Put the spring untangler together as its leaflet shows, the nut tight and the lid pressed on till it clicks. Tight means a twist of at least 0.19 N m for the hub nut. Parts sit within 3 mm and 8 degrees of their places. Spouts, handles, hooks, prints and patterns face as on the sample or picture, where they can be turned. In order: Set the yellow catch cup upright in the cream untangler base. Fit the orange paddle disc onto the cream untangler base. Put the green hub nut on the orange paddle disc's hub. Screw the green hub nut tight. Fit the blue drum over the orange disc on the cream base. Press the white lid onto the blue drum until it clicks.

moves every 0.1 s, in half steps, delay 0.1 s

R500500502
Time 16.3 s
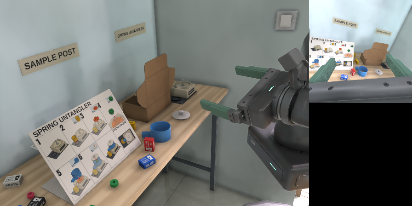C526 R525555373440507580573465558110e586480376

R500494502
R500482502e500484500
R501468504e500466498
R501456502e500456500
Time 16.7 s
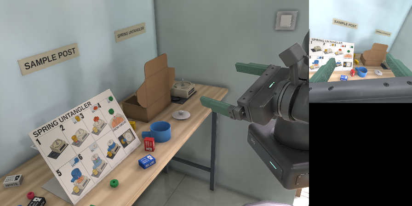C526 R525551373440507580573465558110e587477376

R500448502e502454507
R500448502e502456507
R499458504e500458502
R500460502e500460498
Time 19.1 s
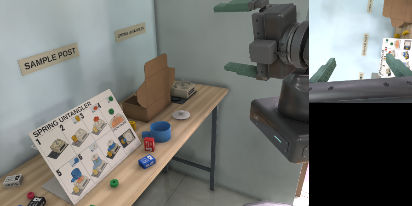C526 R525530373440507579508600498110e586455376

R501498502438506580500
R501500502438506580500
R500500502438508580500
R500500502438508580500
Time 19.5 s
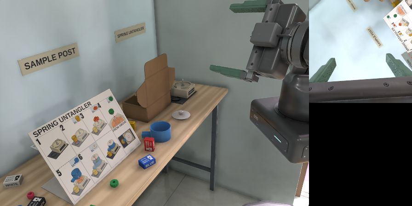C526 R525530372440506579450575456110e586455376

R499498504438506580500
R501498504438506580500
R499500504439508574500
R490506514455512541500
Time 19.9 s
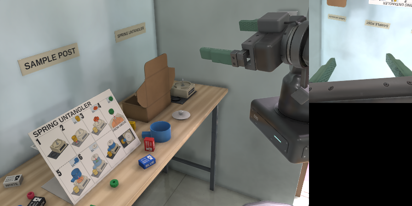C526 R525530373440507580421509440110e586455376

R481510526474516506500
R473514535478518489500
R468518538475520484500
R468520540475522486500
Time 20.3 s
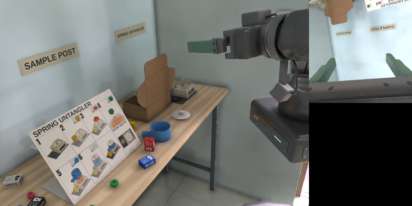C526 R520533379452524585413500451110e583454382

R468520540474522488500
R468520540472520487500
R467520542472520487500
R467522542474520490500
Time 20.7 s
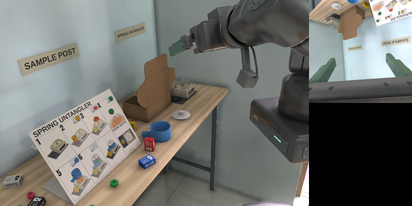C526 R512538388470545584406500466110e579453388

R466524541473522492500
R464524541471522493500
R463526543471522493500
R463526545470520495500
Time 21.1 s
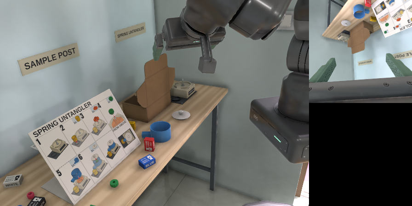C526 R504544397487564576401500483110e574452392

R458528546470520497500
R456530547471522499500
R455532549471522499500
R453534552471520499500
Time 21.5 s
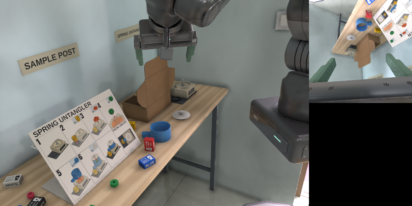C526 R494551407500580560400500500110e567454397

R450538556471520501500
R445544559470522503500
R442546562472522504500
R442544560472520506500
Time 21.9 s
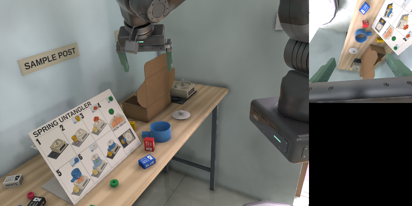C526 R482561420507591541401500517110e555457403

R447542557471522508500
R453536552471522508500
R456532547473522508500
R459528544473522510500
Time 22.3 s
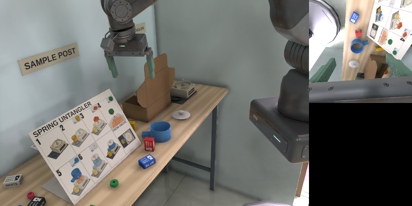C526 R471569432507598519406500533110e544462412

R462524540472522512500
R463520536474522514500
R465518535474522514500
R465518533476522515500
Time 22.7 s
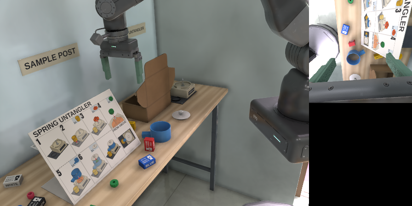C526 R462575441499600498413500549110e538466421

R470514530478520513500
R483508519486512509500
hold
hold
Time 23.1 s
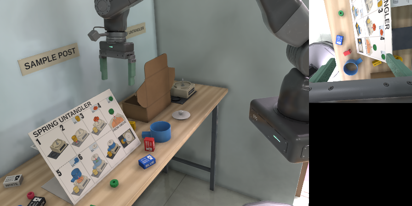C526 R457577445491599487418500557110e536468426

hold
hold
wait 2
R505498497
hold
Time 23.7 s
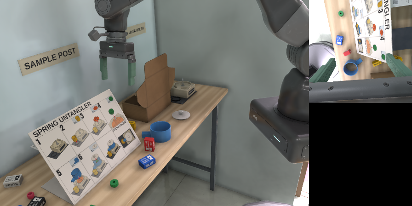C526 R458577445491599487418500557110e536468426

hold
hold
R487502511490510508500
R474508525480520516500
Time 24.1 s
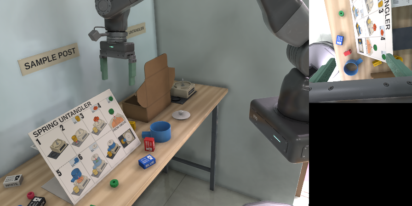C526 R457577446489598485420500559110e536468427

R470512532477522519500
R470510530479522520500
R473506528479522520500
R473506528480522522500
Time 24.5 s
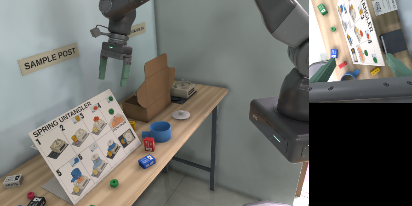C526 R450580453471592472431500572110e535471435

R473506526480522522500
R476504525483522521500
R480500522487518520500
R488500516490512514500
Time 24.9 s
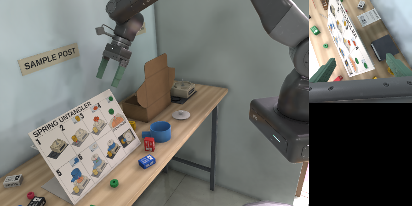C526 R444581459452582467443500582110e534472441

R494500507494506507500
hold
hold
hold
B500496500
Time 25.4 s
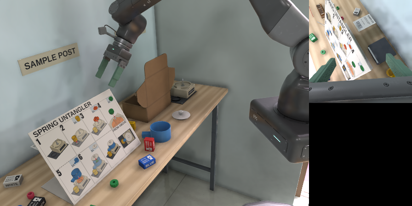C526 R443581460449579466446500584110e534473442

B501485500
B503470500
B504456500
B504447500
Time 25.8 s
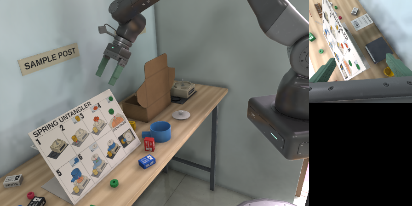C526 R441581468449579467446500584110e532473454

B504445499
B504448499
B504456500
B503468500
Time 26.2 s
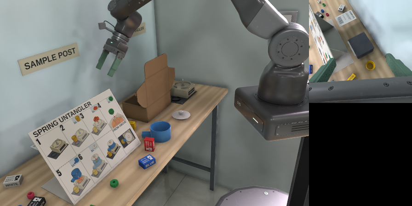C526 R436581492449579466446501584110e527473476

B501484500
hold
hold
hold
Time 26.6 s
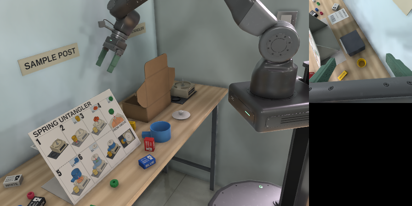C526 R435581497449579467446500584110e527473480

R501500504500502502500
hold
R502498499500500500500
hold
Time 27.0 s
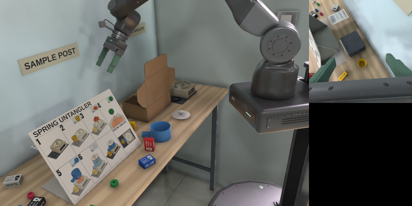C526 R435581498448579467446500584110e526473480

hold
hold
R504528499500500500460
R506560499500500500460
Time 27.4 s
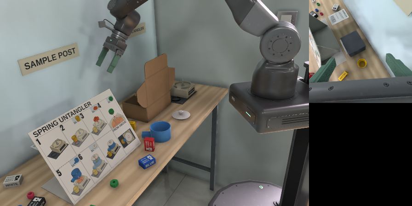C526 R435582498448579467446500584110e525474481

R506584499500500500460
R508592500
R508596500
R507596498500500502480
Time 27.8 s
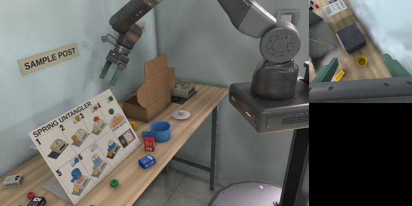C526 R436601498449579467446500584078e517484486

R503592497
R499584496
R496566493
R494548492
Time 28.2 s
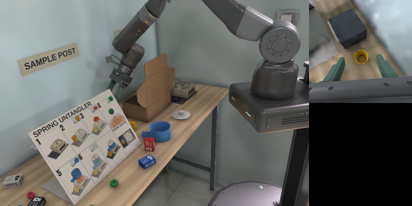C526 R436621497448579466446500584068e508496489

R497524495
hold
R502496499
hold
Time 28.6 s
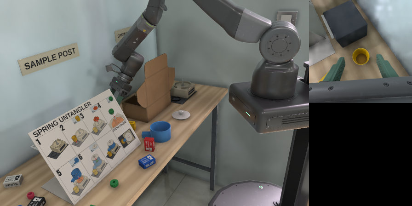C526 R435626497448579466446500584068e507499490

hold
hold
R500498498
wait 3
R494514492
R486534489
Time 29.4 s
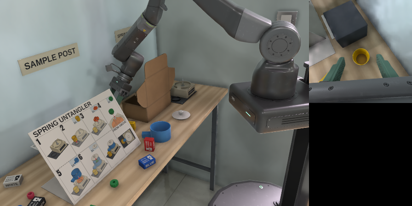C526 R435626497448579466446500584068e506500489

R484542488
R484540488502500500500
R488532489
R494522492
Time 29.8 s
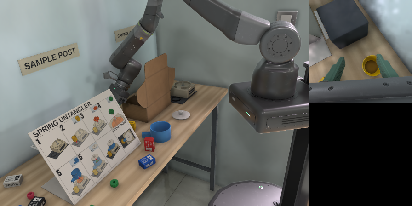C526 R431635494448579467446500584068e501507489

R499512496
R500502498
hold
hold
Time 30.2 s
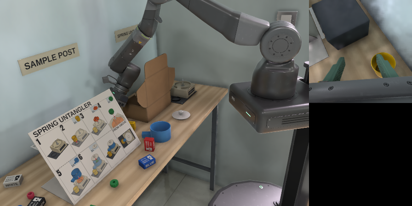C526 R430637494448579467446499584068e501509489

R506490501
R510482502
R511476505
R511474505
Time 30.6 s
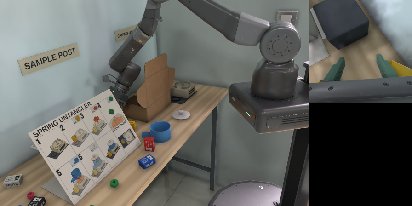C526 R431635494448579467446500584068e502506489

R511470505
R511468507
R508466518500508500500
R504470534500516500500
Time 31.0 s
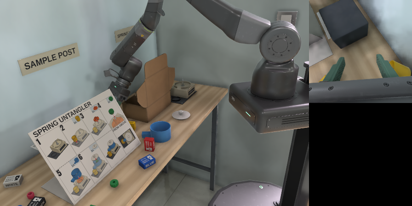C526 R433629496448579467447500585068e505501489

R499480547500524500500
R496490552500530500500
R498496545500526500500
R498498533500518500500
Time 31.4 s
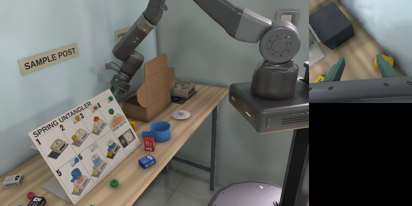C526 R432625506443579478463500593068e508499492

R500498516502510500500
hold
hold
R504496491499490494489
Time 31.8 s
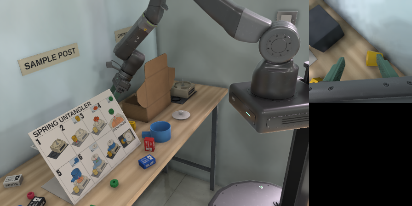C526 R432625510441579482470499595068e508499492

R505496487501480488500
R508494485502476482500
R510494486505474481500
R509494488507472481500
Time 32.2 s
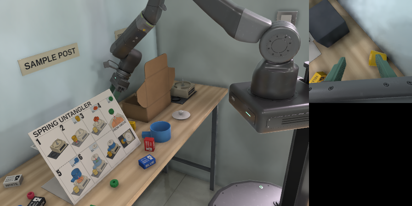C526 R433625507453585475456503590057e507499490

R509496488509470481500
R508496492510470482500
R508496494510472482500
R507496496512472482500
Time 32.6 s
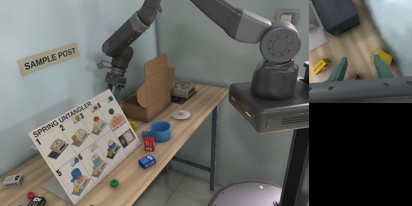C526 R435624506472592472437505578057e504501487

R505498495514472485500
R503498497515472487500
R502500499517472488500
R502500500519470490500
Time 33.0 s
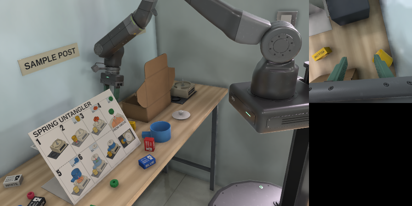C526 R435624505489597478423505563057e501504482

R501500502520470493500
R501500504520472493500
R501502506520472494500
R497502505521472497500
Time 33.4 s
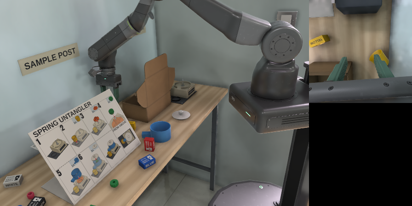C526 R435625506499600491411503545057e499506478

R496502507523472499500
R496502509522472503500
R494502509519472505500
R491502510519470505500
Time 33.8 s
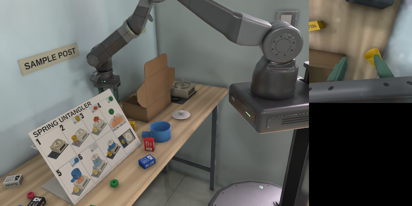C526 R434626508499600507403497524057e498506474

R489504510521472507500
R491506510520472511500
R489504512518472512500
R489504512516472512500
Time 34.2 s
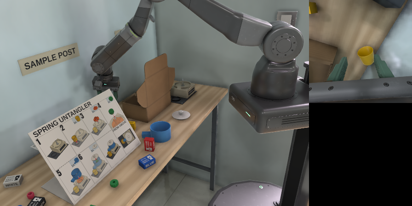C526 R432627511490597520401489501057e498505472

R489504510516474512500
R492504508512480511500
R495502505506486508500
R498500501503492505500
